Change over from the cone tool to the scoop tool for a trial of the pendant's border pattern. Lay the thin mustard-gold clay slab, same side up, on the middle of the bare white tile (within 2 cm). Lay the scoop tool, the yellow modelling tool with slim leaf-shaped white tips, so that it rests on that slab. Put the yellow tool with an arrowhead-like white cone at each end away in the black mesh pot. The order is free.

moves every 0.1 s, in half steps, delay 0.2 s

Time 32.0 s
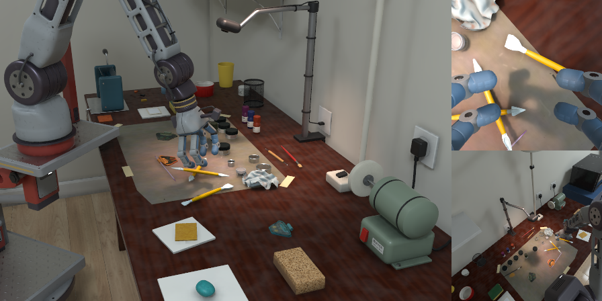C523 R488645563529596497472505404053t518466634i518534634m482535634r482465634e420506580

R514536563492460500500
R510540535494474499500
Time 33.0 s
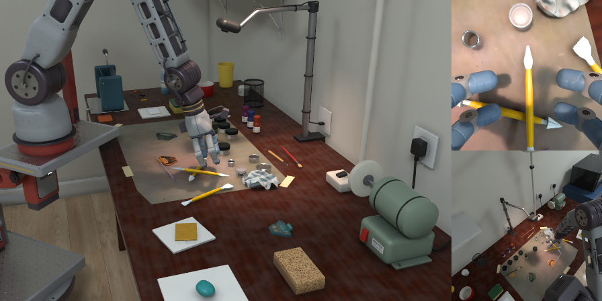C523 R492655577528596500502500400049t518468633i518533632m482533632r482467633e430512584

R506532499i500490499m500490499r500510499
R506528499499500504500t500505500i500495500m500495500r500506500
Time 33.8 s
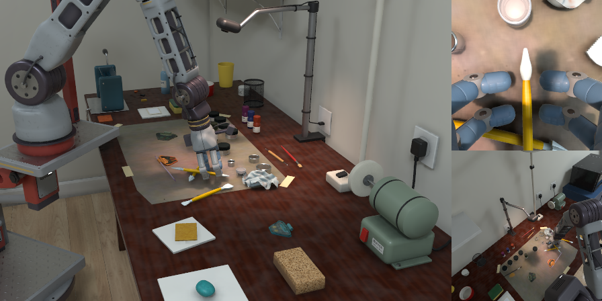C523 R493664577524597501502500400024t518479631i518519630m482519630r482481631e439518583

Rt500502500i500497499m500497499r500503499
Rt500502501i500499501m500499501r500501501
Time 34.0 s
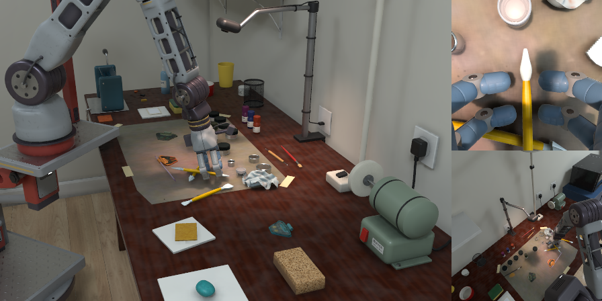C523 R493664577524597501502500400021t518480630i518517630m482517630r482483630e439518583

Rt500505500i500495500m500495500r500504500
Rr500504501
Rt500505500i500495500m500495500r500504500
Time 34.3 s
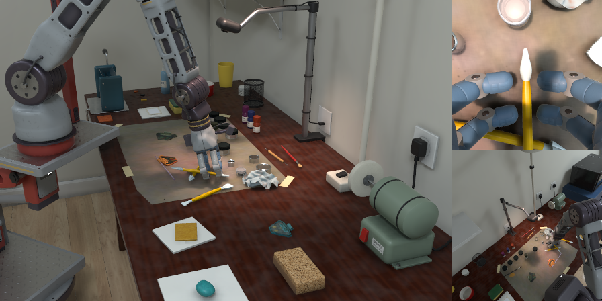C523 R493664577524597501502500400019t518481631i518516630m482516630r482484630e439518583

Rt500504500i500495500m500495500r500505500
Rt500504500i500495500m500495500r500505500
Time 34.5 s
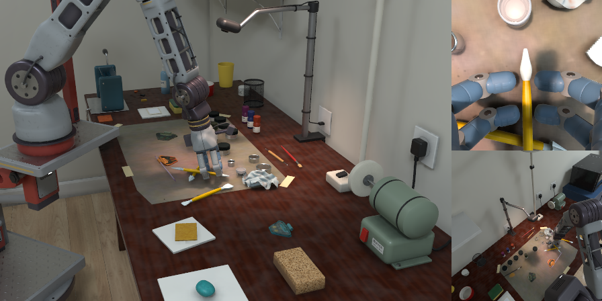C523 R493664577524597501502500400012t518485630i518513630m482513630r482486630e439518583

Rt500504500i500495500m500500501r500502500
Rt500504500i500495500m500501500r500499500
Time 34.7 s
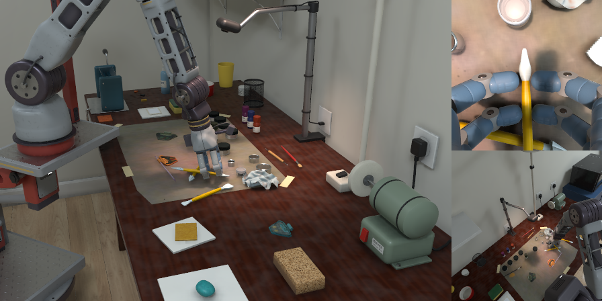C523 R493664577524597501502500400007t518487631i518511630m482511631r482488631e439518583

Rt500504500i500496500
Rt500504500i500497500m500500499
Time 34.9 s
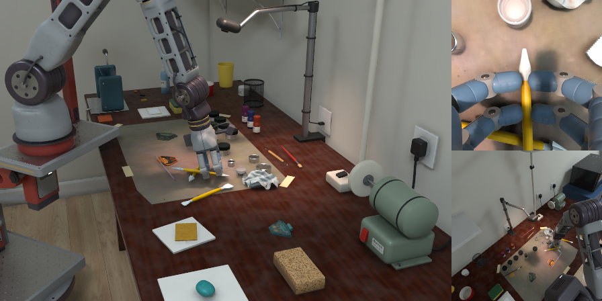C523 R493664577524597501502500400002t518490631i518508631m482511631r482489631e438518583

Rt500504500
R500498500t500501498i500497498m500496498r500504498
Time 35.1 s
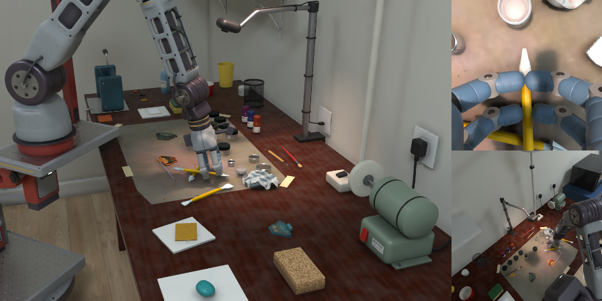C523 R493664577524597501502500400000t518492631i518506631m482512631r482488631e439518583

R500494500
R500488500t500501498i500495497m500495498r500505498
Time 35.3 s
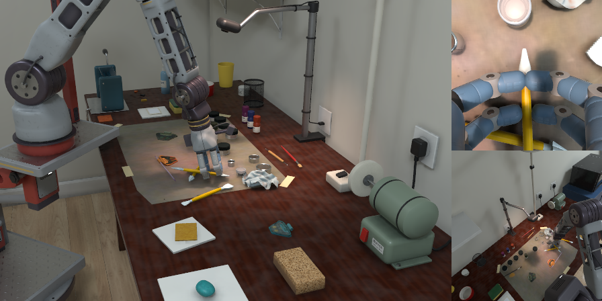C523 R493664577524597501502500400000t518493631i518506631m482512631r482487631e438518583

R500476500500500498500i500496498
R500464500499500494500m500496499
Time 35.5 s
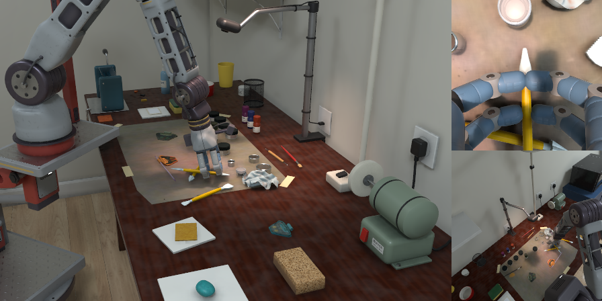C523 R493663577524597501502500400000t518492630i518505630m482511630r482489630e438517583

R498454500498500490500
R498448500498500490500
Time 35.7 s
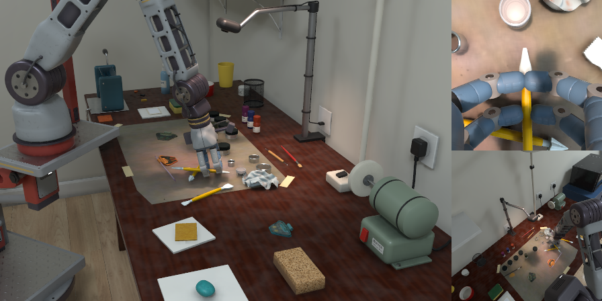C523 R493660577525597500502500400000t518492630i518505630m482510630r482489630e435515583

R500454500498500492500
R500466500499500494500
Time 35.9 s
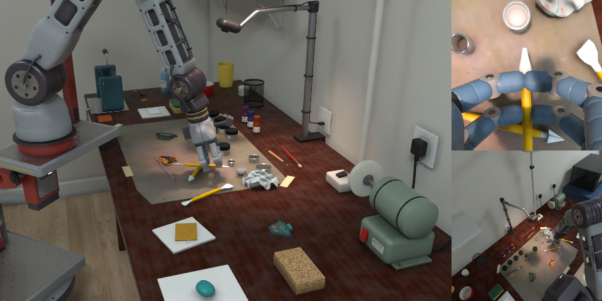C523 R493656577528596500502499400000t518492630i518505630m482510631r482489630e430512584

R500482500
hold
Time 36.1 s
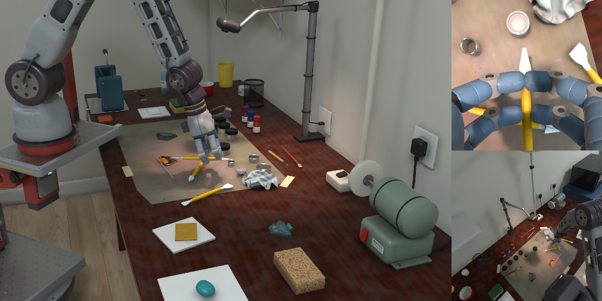C523 R493651577531595499502498400000t518492630i518505630m482510631r482489631e427509585

hold
hold
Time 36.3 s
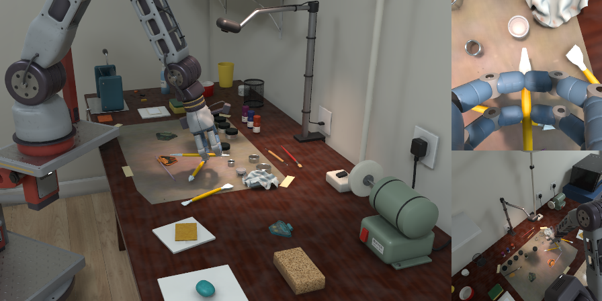C523 R493649577532595499502498400000t518492630i518505630m482510631r482489631e426509585

R499486486502502500500
R499474467502506498500t500501499
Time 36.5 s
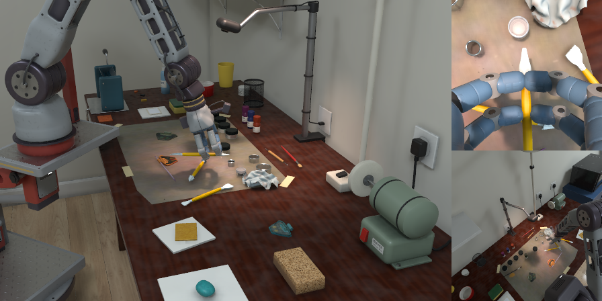C523 R493649577532595499502498400000t518492630i518505630m482510631r482489631e426509585

R496472435502512498500
R495482413502518500500i500498498
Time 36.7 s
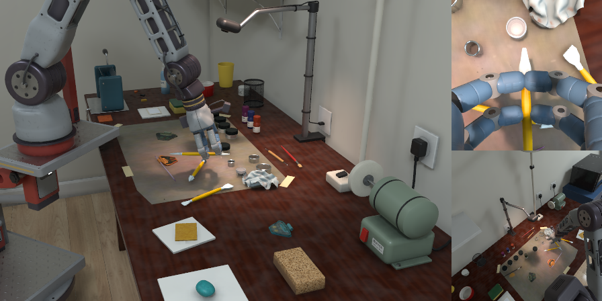C523 R493647574532595499500499400000t518492630i518505630m482510631r482489631e424508584

R492492395502520500500
R491498393500522498500
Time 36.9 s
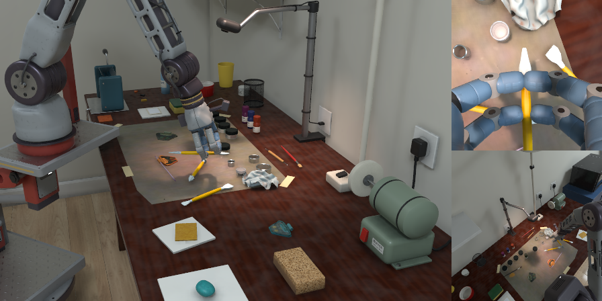C523 R493645565533595498494500400000t518492630i518505630m482510631r482489631e422507580

R491502391500520498500i500498499
R493500393500520498500
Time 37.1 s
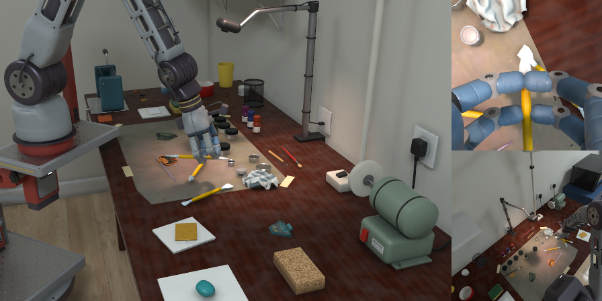C523 R492644554533594496487500401000t518492630i518505630m482510631r482489631e421507575

R491502391500520498500
R491500393500520498500
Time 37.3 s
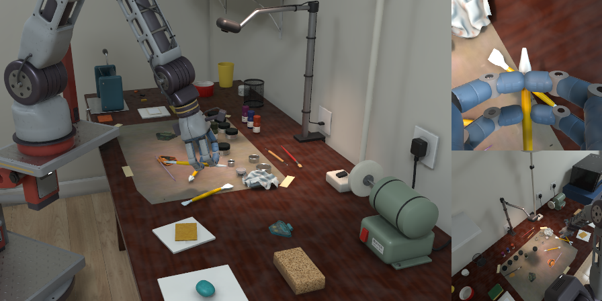C523 R491644543533594494480501402000t518492630i518505630m482510631r482489631e421508570

R491502393500518498500
R493500393498516498500
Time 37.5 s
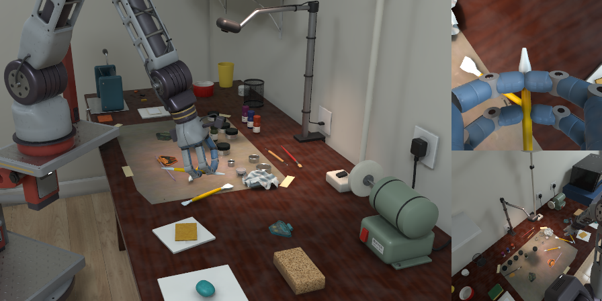C523 R490644532533594492473501404000t518492630i518505630m482510631r482489631e420510565

R493504391498516498500
R493506393500516498500
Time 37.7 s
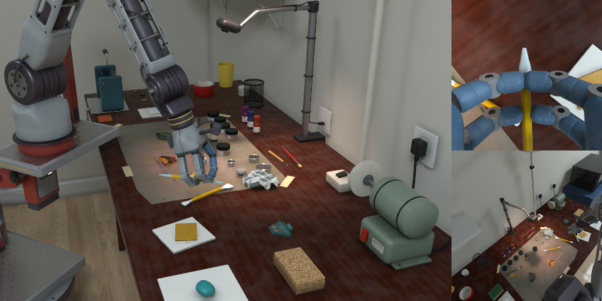C523 R489644521533594490467501405000t518492630i518505630m482510631r482489631e420511560

R492522399500514498500
R493538413498512498500i500497499
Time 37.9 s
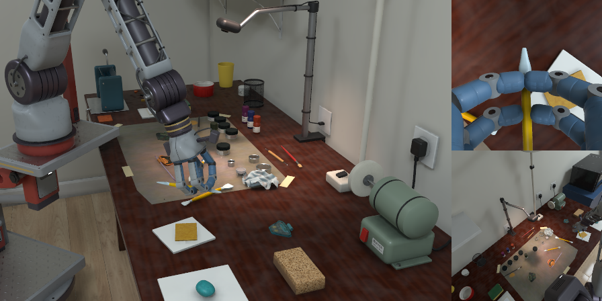C523 R488645510533593488462501407000t518492630i518505630m482510631r482489631e420514555

R496558446
R498566480498502502500
